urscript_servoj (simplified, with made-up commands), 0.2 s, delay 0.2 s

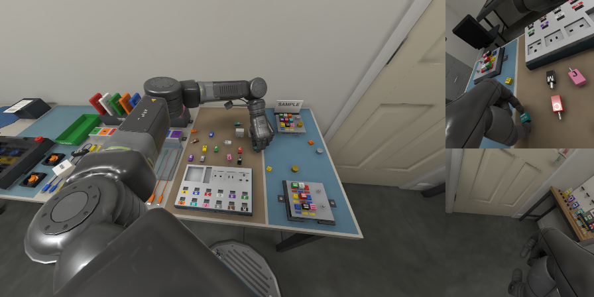R joints 103 107 -89 129 71 -66 37, 360 -457 122, 0 0 -100, 98 -20 0, 10, tips 18 29 107, 18 65 108, 7 43 74, -10 40 66, -21 39 59. L joints 92 41 -98 74 127 -84 -100, 488 201 16, 0 0 -100, 61 79 0, 11, tips 15 -29 125, 15 -65 126, 6 -44 74, -10 -40 66, -21 -39 60. Torso joints 218. Base. Head 37 46. Camera 112 48 499, 47 42 -78, 60 -80 -7
right: servoj([1.7920, 1.8648, -1.5594, 2.2429, 1.2411, -1.1453, 0.6450])
right: rq_move(227)
right: set_thumb([0.018, 0.029, 0.107])
right: set_index([0.018, 0.065, 0.108])
right: set_middle([0.007, 0.043, 0.074])
right: set_ring([-0.010, 0.040, 0.066])
right: set_little([-0.021, 0.039, 0.059])
left: servoj([1.6116, 0.7082, -1.7105, 1.2834, 2.2187, -1.4618, -1.7477])
left: rq_move(227)
left: set_thumb([0.015, -0.029, 0.125])
left: set_index([0.015, -0.065, 0.126])
left: set_middle([0.006, -0.044, 0.074])
left: set_ring([-0.010, -0.040, 0.066])
left: set_little([-0.021, -0.039, 0.060])
set_torso([0.218])
set_base([0.000, 0.000, 0.0000])
set_head([0.6503, 0.7987])

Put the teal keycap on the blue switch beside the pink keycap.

right: set_index([0.017, 0.064, 0.108])
right: set_middle([0.007, 0.044, 0.074])
right: set_ring([-0.010, 0.041, 0.066])
left: servoj([1.6089, 0.7080, -1.7099, 1.2831, 2.2164, -1.4605, -1.7494])
left: rq_move(240)
left: set_thumb([0.015, -0.033, 0.125])
left: set_index([0.016, -0.060, 0.126])
left: set_middle([0.006, -0.043, 0.074])
set_base([0.000, 0.000, -0.0001])
